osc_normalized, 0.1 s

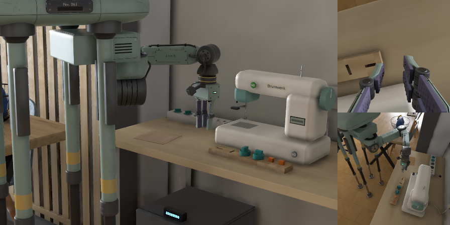R 573 69 100, 0 1 -100, -9 100 1, 30. Base. Camera -487 -1468 589, 49 84 -24, 86 -51 1

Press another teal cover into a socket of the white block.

[0.045, -0.157, -0.005, -0.003, -0.002, 0.061, 0.50, 0.000, 0.000, 0.000]
